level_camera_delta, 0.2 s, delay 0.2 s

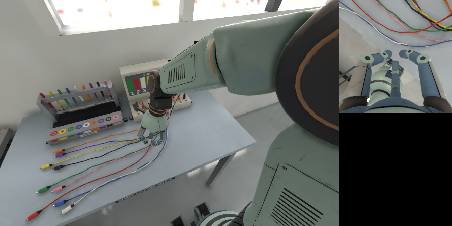R -76 471 297, -24 96 -13, 85 27 45, 20, tips 0 -18 147, 16 9 146, -16 9 147. Base. Camera 631, 0 73 69, 100 0 0

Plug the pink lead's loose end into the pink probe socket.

R499500500500500500501i500500500m500500500 B503552495
